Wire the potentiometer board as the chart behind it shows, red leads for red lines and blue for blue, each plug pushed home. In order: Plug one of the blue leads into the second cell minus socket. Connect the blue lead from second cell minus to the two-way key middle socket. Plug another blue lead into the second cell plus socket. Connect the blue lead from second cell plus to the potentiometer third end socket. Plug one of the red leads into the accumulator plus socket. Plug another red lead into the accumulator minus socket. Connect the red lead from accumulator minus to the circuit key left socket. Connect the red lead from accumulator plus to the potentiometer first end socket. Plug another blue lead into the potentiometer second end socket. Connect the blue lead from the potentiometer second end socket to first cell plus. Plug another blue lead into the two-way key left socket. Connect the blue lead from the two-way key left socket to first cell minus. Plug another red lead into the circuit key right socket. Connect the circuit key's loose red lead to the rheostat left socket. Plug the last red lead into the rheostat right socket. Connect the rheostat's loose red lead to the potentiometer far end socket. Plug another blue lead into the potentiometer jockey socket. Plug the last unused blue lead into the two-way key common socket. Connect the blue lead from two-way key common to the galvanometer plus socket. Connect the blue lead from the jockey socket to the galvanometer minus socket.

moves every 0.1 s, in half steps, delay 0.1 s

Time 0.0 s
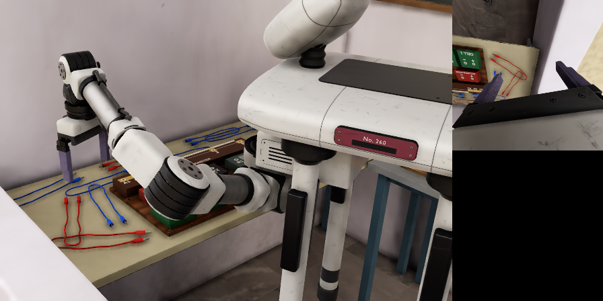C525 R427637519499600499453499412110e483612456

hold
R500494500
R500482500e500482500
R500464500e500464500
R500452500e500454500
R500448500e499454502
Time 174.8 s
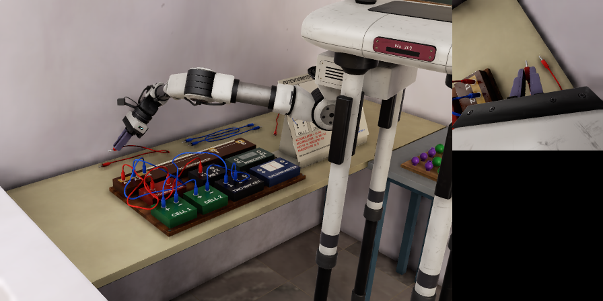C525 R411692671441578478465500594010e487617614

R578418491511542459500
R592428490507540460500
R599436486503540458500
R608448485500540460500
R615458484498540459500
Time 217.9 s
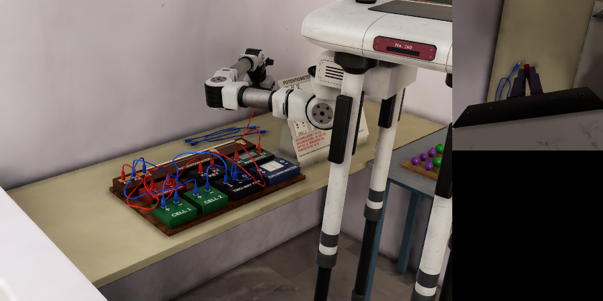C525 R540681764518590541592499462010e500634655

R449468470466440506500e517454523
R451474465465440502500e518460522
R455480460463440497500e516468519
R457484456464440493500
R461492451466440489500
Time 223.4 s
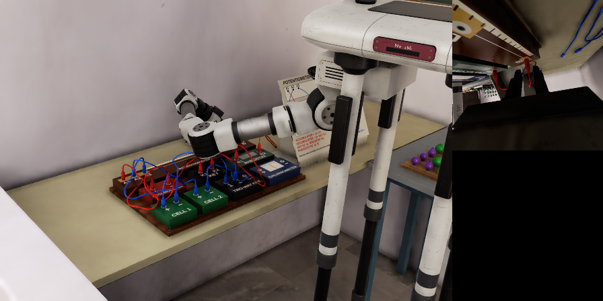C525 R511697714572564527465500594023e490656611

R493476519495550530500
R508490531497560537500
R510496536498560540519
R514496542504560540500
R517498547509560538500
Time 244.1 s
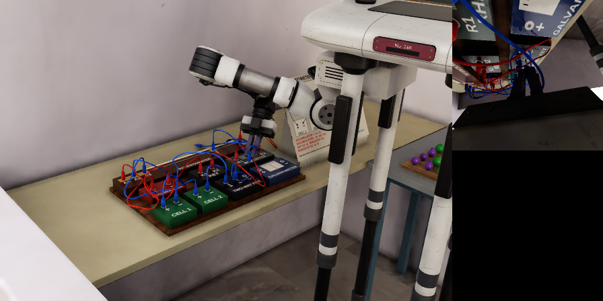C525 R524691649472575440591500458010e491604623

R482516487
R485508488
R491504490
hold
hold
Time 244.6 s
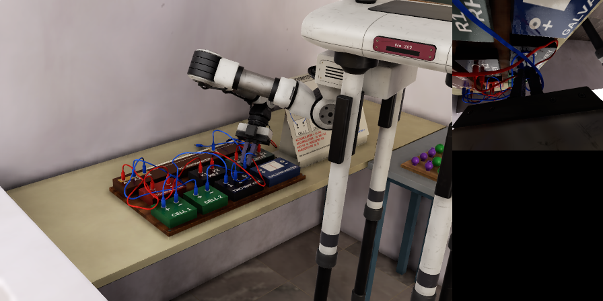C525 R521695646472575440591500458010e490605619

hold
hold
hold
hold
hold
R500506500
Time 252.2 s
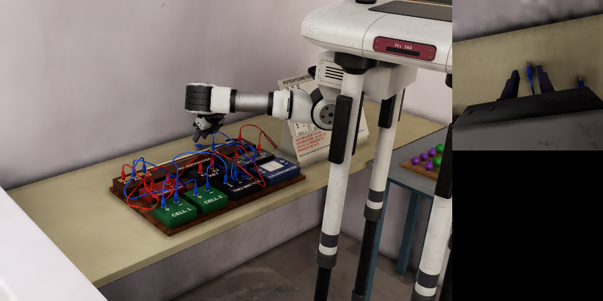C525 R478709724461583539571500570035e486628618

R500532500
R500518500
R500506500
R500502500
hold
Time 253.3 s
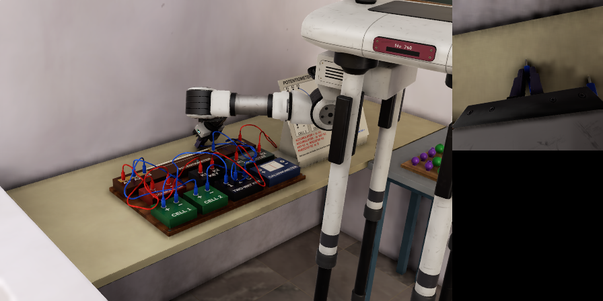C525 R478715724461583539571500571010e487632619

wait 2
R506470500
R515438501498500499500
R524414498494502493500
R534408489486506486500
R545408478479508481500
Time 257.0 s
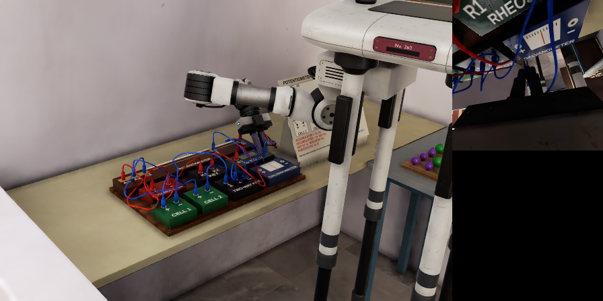C525 R536691658531574441589499546010e487618613

R485520499
hold
hold
hold
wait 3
R500506500494500498500
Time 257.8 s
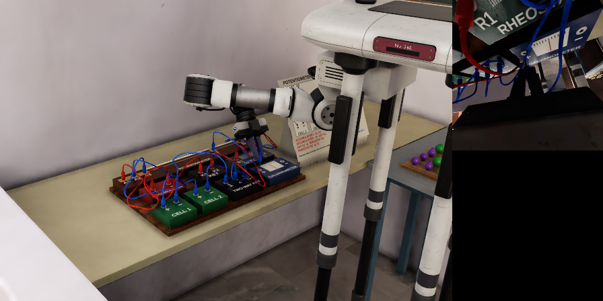C525 R534695658531574441589500546010e486621613

R499512502492500499500
R499514502494500500500
R502512501
R502514501
R500516500
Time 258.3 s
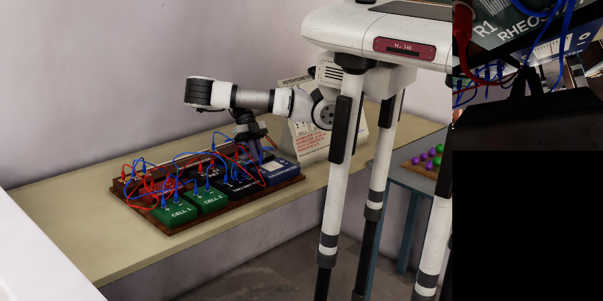C525 R534697658532572438589501546010e486623615

hold
hold
hold
R500510500
R500522500
R500528500
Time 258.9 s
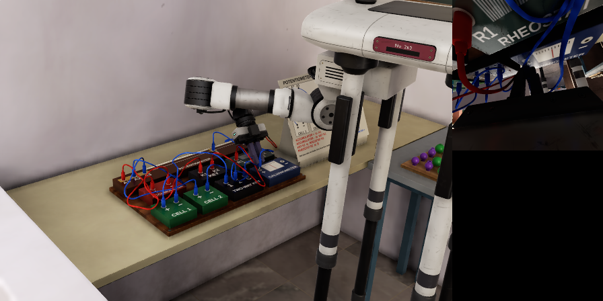C525 R534700658532572438589501546010e486624616

R499528502
R499526502
hold
hold
hold
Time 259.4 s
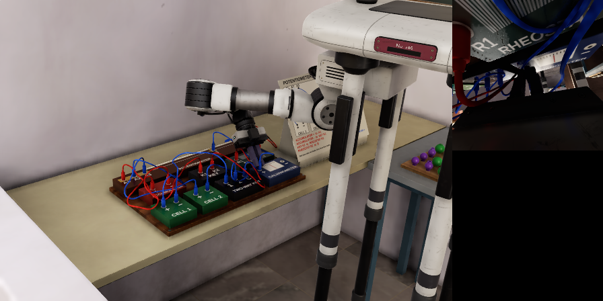C525 R534703658532571437589501546011e486626617

hold
R499506502
R499498502504498501512
R499496502
R499496502502500501500
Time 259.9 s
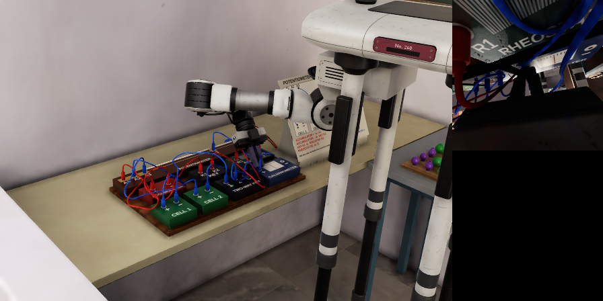C525 R534703658532571437589501546010e486626617

hold
hold
hold
R499498504
R490480520
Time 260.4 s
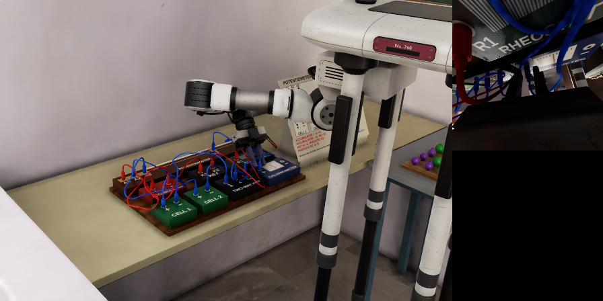C525 R534702658532572438588501547022e486625616

R480456537
R475436548
R473424554504500500500e513438535
R473420565519502507500e514418518
R474422576534504517500
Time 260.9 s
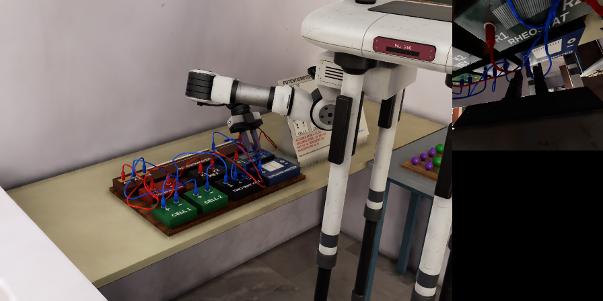C525 R529692666532572438588501547022e488617622

R471436587543504523500
R466452601545504521500e508474507
R465468609544504521500e504494517
R465480611540504517500
R467496609540504517500
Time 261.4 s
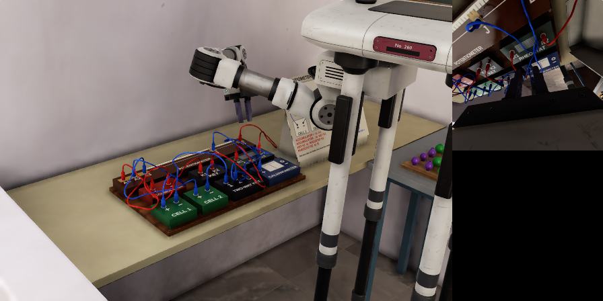C525 R520674692515594468590500543022e491605624

R467514609540504517500
R467538605542504518500
R470556598542504518500
R477562573539502517500
R487562546533502515500
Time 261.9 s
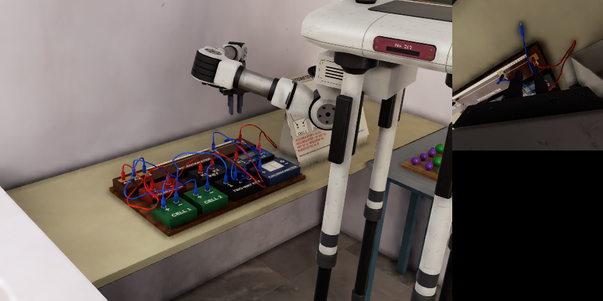C525 R511679720499600504592500539022e491609631

R490560533532502512500
R491562529528502511519
R493566519521502508500
R496566509511500504500
R499544502
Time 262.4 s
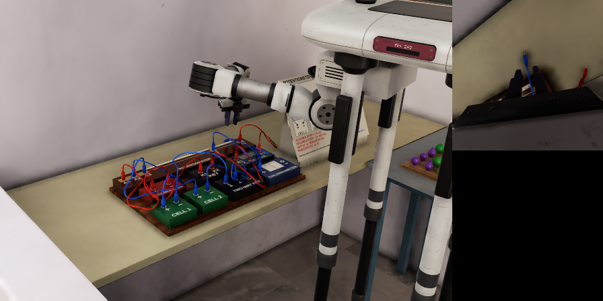C525 R508695730489595529593500537022e489617629

R502516501502500501500
R501502498
hold
hold
hold
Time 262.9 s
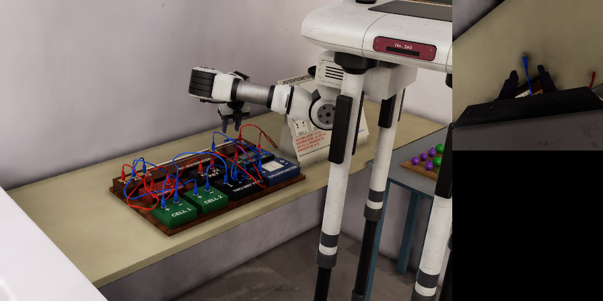C525 R508701730488594531593500537041e489620629

hold
R493516508500500500485
R485532518498500499500
R484540520
R488540515
R493538508
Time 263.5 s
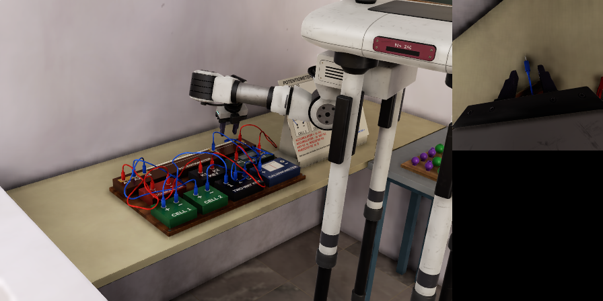C525 R506706733488595530593499537038e489624632

R494532504
R499522504
R499514502499500502500
hold
hold
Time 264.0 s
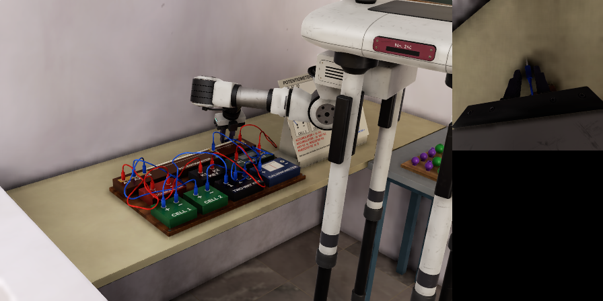C525 R505713734488595530593500537026e490628634

hold
R500500500500500500473
hold
hold
hold
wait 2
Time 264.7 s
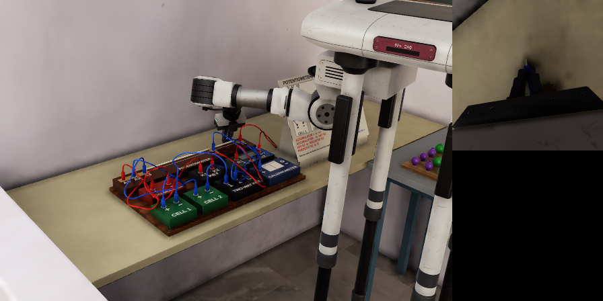C525 R505714734488595530593500537011e490628634

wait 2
R497468492
R493436485498500499500
R496412471491492495500
R503406458482484491500
R513406443473478488500
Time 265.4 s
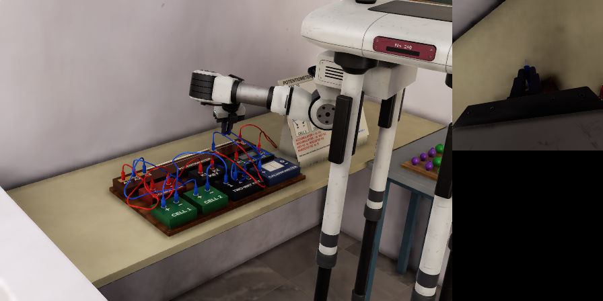C525 R504705732488595529593500538010e489622631

R526414431468474484500
R538424422469472480500
R549434416469472480500
R559446411472474479500
R567458412472474477500
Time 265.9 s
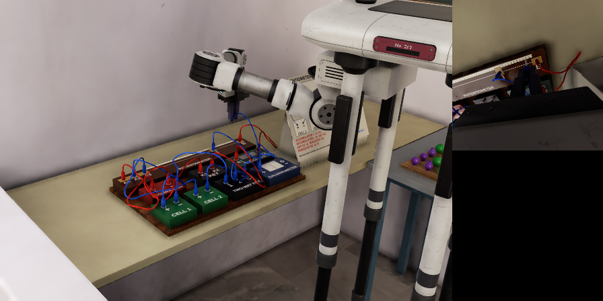C525 R510682715498600505582499558010e490607625

R573470410473472475500
R578480412473472475500
R584494414476472474500
R588506420475472469500
R590524427475468465500
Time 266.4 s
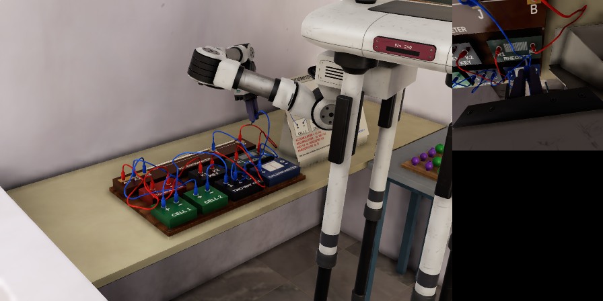C525 R531674689522596482563500578010e490604615

R587542439476464461500
R578562457479464460500
R563576475483468461500
R540572491488478474500
R517556500
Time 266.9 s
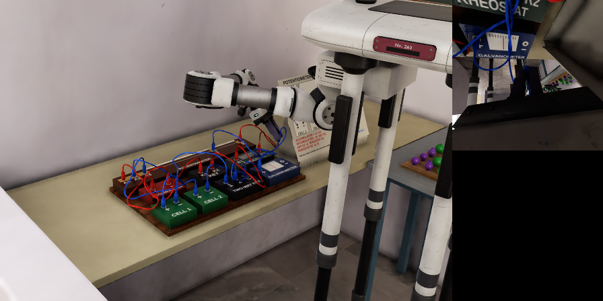C525 R552686675558578477537500593010e486620607

R506530502
R500510500
hold
hold
hold
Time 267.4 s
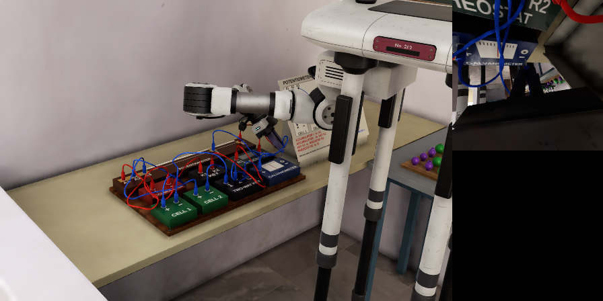C525 R554694675562575478533500594010e486625608

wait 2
R502506501499500497500
R502512501498500495500
R502518501e499524502
R500520500
R500520500
R500516500
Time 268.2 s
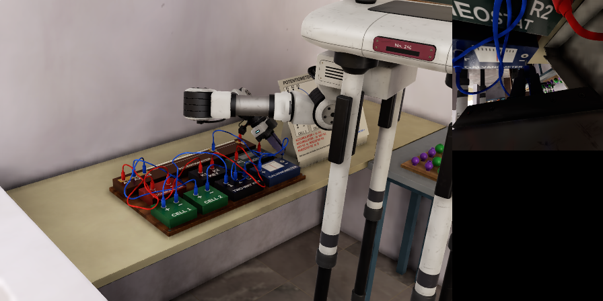C525 R555697675564574477533500594010e486629608

R500510500
hold
hold
hold
R497510501
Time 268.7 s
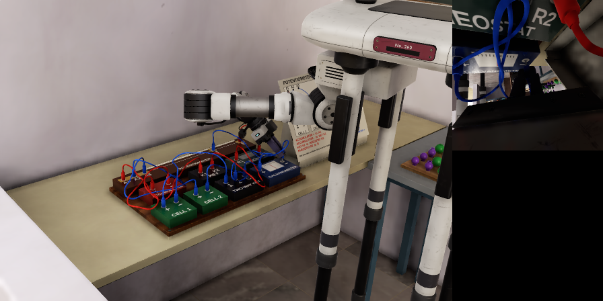C525 R555700675564573477533500594010e486630609

R499520502
R499528502
R497530501
R497526501
hold
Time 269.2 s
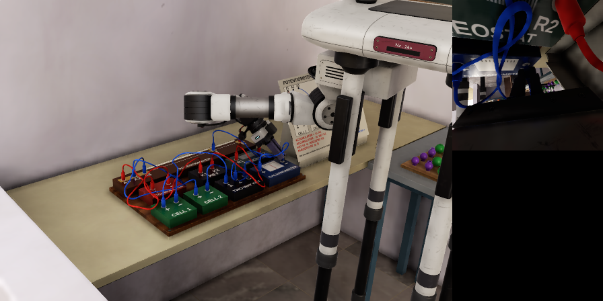C525 R555702675565573477533500594010e486632609

hold
hold
hold
R497508501
R497502501501500503512
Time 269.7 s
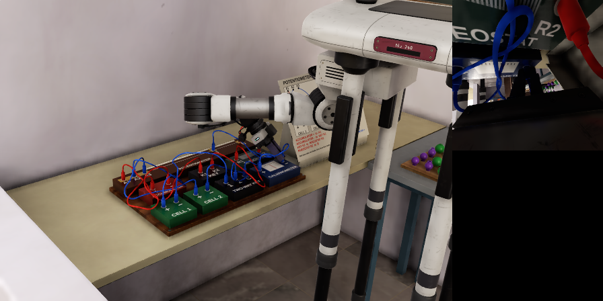C525 R555703675565573477533500594010e486633609

hold
hold
hold
hold
hold
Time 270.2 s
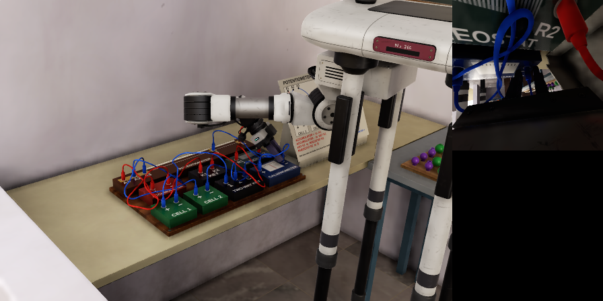C525 R555704675564573477533500594022e486632609

R497496501
R480478507
R461454513
R449432517
R448420514499500502500
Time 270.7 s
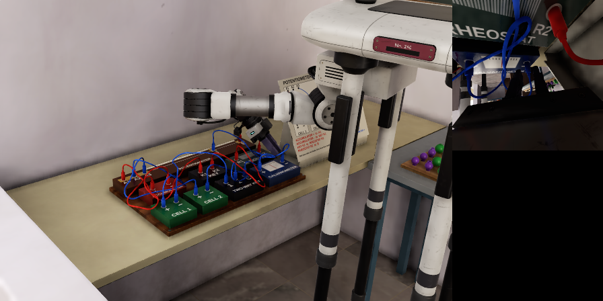C525 R549697677564573477533500594022e486629608

R451412505502500505500
R453408493503500510500
R448414480504500512500
R436422472504500512537e513448449
R425434465504500512500e514460445
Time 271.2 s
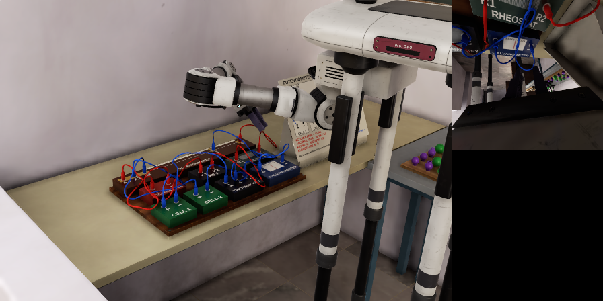C525 R535674676558579480533500594022e487614602

R418444463504500512500
R413454459504500512500
R410460455504500512500
R409468453504502512500
R406472454504502512500
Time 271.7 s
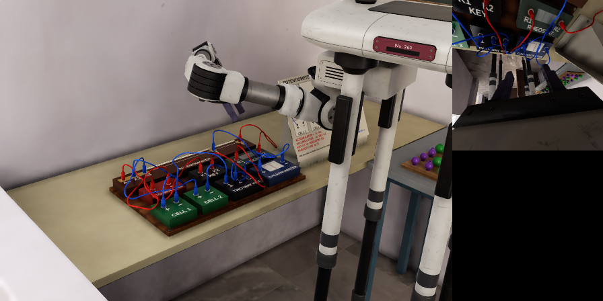C525 R513660665549586483533500595059e492605587

R404480453503500514500
R406484454504500517500
R424490463506500517500
R448494474506500517500
R473498488
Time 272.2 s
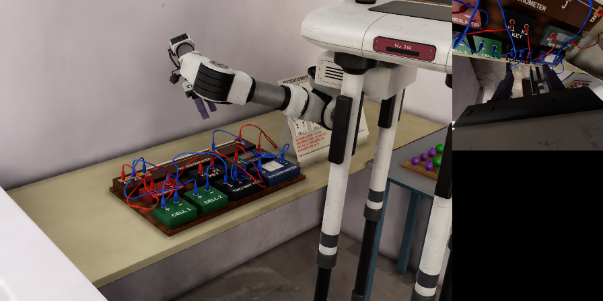C525 R490655654537592487533500594059e496602576

R491500496500500504500
hold
hold
hold
hold
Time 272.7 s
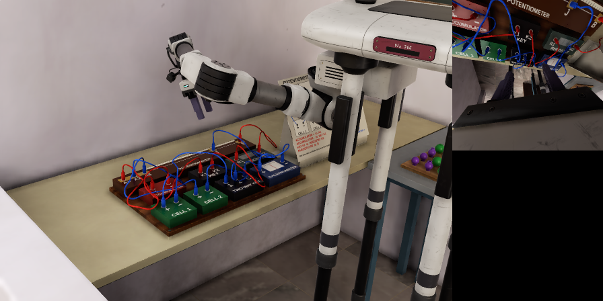C525 R488655653534593488533500594059e497601574

hold
hold
hold
hold
hold
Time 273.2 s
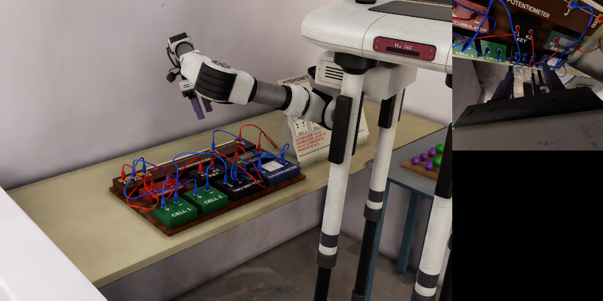C525 R488655653534593488533500594059e497601574

done
